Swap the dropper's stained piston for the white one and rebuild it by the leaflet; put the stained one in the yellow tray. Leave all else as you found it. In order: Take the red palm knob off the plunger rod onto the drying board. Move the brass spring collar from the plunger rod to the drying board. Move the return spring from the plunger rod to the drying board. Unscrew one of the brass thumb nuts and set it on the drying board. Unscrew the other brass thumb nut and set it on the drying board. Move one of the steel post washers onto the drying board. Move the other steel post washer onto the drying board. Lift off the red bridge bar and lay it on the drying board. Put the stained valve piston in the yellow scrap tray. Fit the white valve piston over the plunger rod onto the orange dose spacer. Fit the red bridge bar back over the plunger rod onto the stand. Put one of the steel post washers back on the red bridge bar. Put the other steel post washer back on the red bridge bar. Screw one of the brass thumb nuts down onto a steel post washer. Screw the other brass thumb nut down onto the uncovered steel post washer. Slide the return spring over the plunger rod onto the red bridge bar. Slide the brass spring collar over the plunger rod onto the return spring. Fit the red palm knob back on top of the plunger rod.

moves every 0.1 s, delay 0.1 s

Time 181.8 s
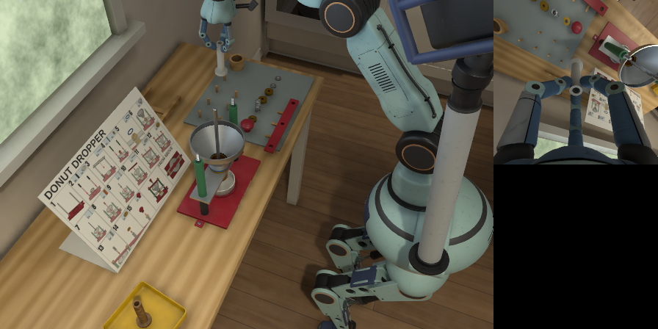C550 R483690520499600501461500408016t500485646i514508646m486508646e555634472

R496466461t500506498m508495496
R496470458t500505498i494497497m507495497
R495474456t500504498m506496497
R495480454i495497497
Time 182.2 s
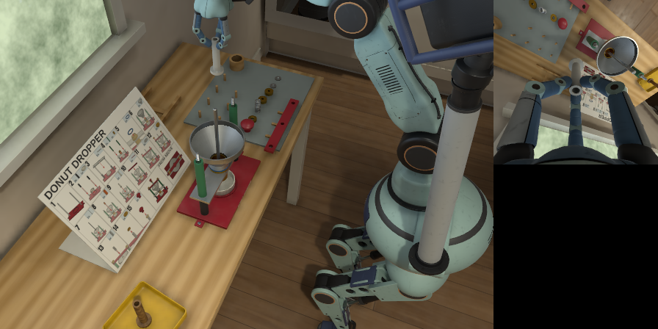C550 R481676502499600501461501408016t500485646i514508646m486508646e557629464

R495483452i495498498
R496487452
R496491454
R497495464
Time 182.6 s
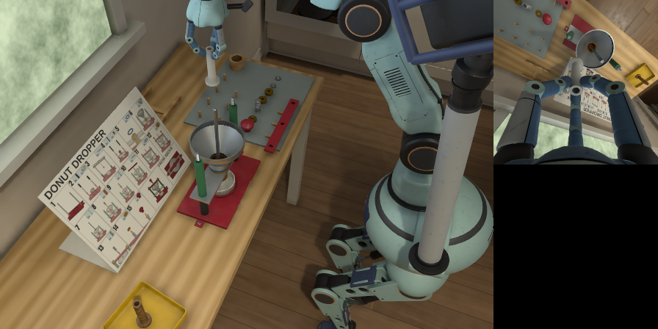C550 R479669481499600501461501408016t500484646i514508646m486508646e560625456

R498498477
R499499489
hold
R500500500499500500500
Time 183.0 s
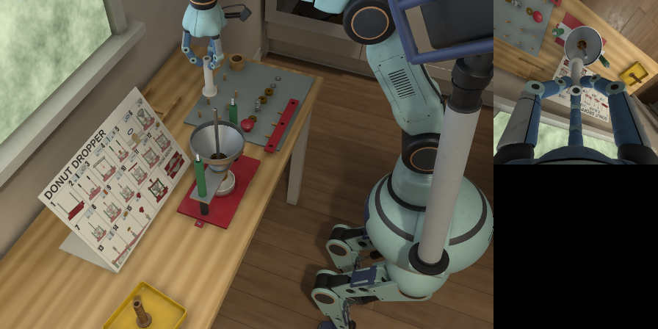C550 R478668472499600501461501408016t500484646i514508646m486508646e561624452

hold
hold
R503502495499500500500
R506506489
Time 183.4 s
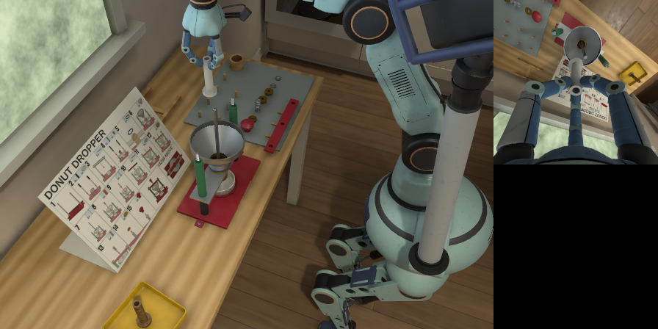C550 R478668472499600500461500408016t500484646i514508646m486508646e561624452

R507509485499500501500
R507513485
R505513491
R502513497
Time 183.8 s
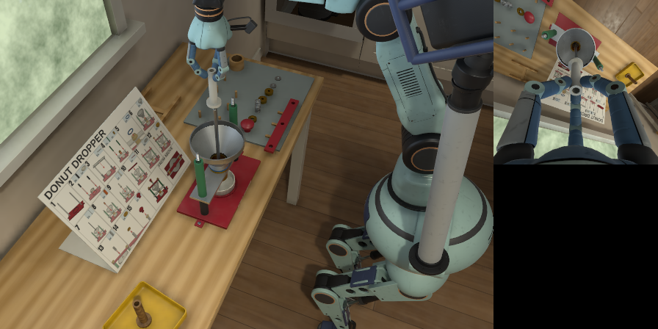C550 R481672467499600499461498408016t500484646i514508646m486508646e566620450

R500511500i495497498
R500510500
R500506500
hold
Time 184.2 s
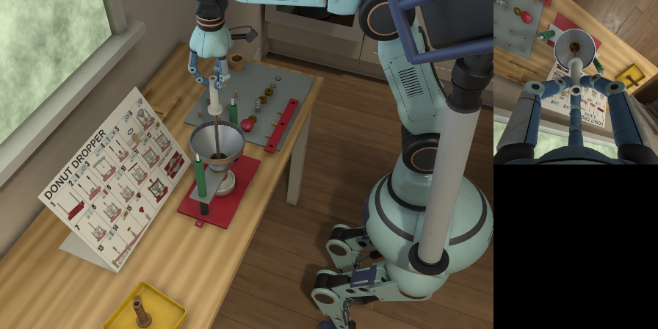C550 R481678466499600499461498408016t500484646i514508646m486508646e567620449

hold
R500508500
R500516500500500501500
R500523500501500503500
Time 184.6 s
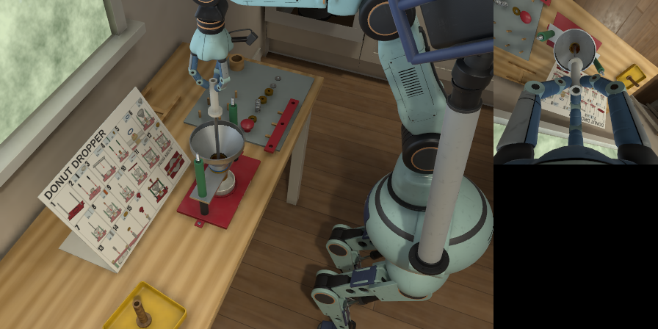C550 R481681466499600499461498408016t500484646i514508646m486508646e567620449

R501526499503500506500
R502531498505500508500
R502533499506500510500t500505498i493497497m507495496
R501534499506500512500t500506498i492497496m508495496
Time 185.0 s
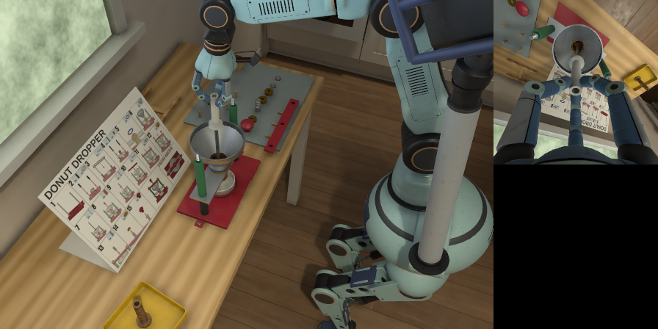C550 R481693466489599504461499408016t500484646i514508646m486508646e571618448

R502535499506500513500t500506497i492496496m508494495
R502535499506501514500
R502534499506501514500i494497497m509494495
R502533499505500512500
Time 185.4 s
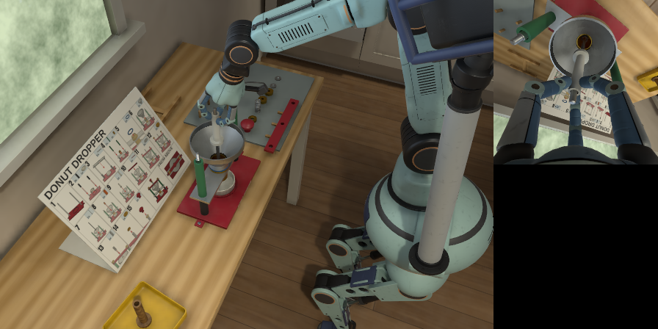C550 R482708465470595513461500408016t500484646i513507645m485507646e578615447

R501532499504500511500
R500531499503500507500
R500530499t500505498i496498499m509496495
R500526499t500504499i498499500m508496496
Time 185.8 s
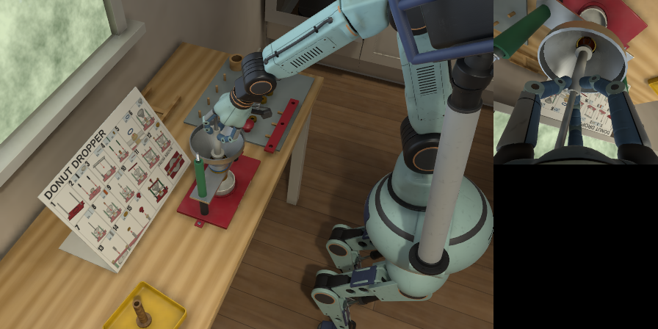C550 R482720465459590517461500408016t500484646i513508644m485507647e578615446

R499518500
R500513500
R500510500t500505498
R500506500
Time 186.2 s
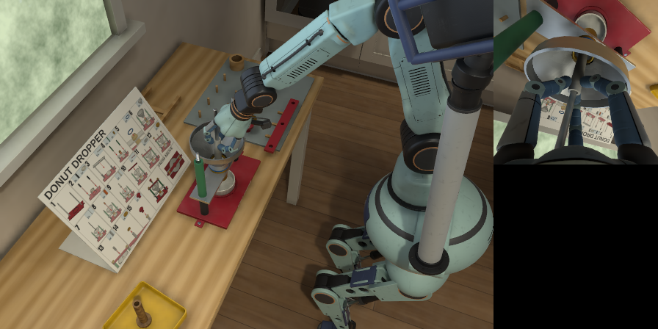C550 R482730465459589518461500408017t500484646i514508645m485508647e573617447

hold
Ri496497499m509495496
Rt500506497i495496498m510495495
Rt500505498i496497499m508496496
R500501501t500502500i499499500m503499499
R500500501t500499500i501501500m499501500
R500498501t500497500i503502500m497502500
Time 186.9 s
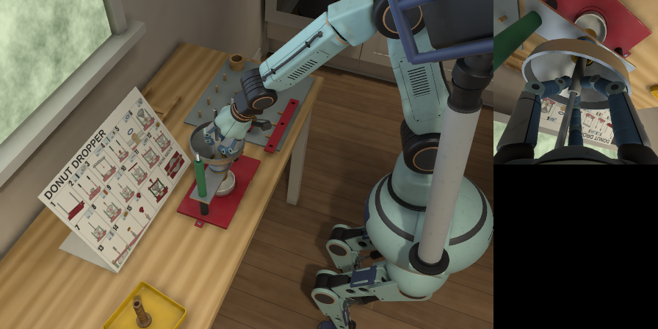C550 R482731465459589518461500408016t500484646i513508645m485508647e572617447

R500497500t500495500i505503500m496502500
Rt500493500i507503501m495503500
Rt500495500i504502501m497502500
hold
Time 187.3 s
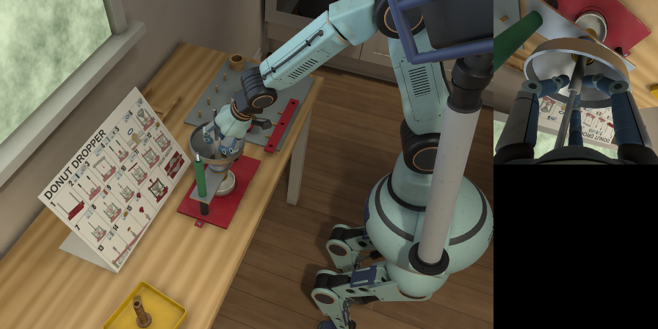C550 R482730465459589518461500408027t500479647i518511646m481510647e573617447

hold
R500490500
R500479500
R500466500
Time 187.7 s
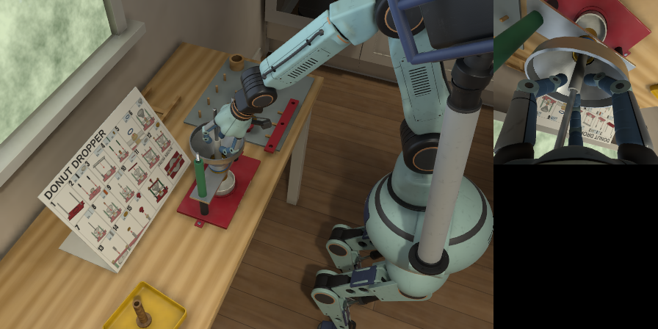C550 R482728465459589518461500408031t500476646i520512646m479511647e574616447

R500455500i501500500
R500448500
R500446500
R500450501499501500500
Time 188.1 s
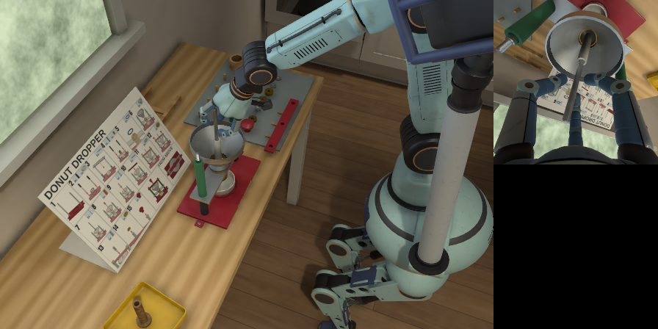C550 R482710465459589518461500408031t500476646i520512646m479511647e584613446

R501456503498504500500t500494500i505503500m495503499
R507471509498507499500t500482500i515509500m485509499
R513484517497509498500t500482500i516509500m484510500
R521493530496512498500t500487500
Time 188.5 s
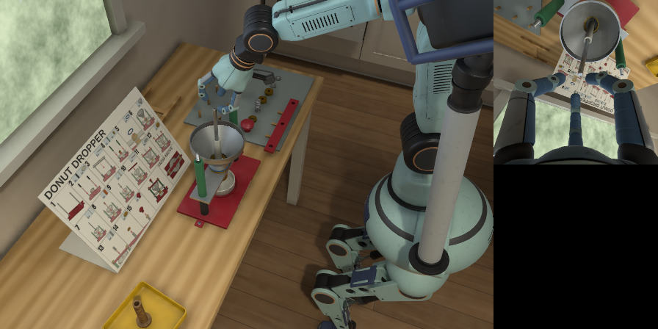C550 R483691467460590518456498410042t500470647i525514646m475514646e591611445

R528498539496515498500
R532500543496516498500
R533500544495516498500
R532502543495516498500
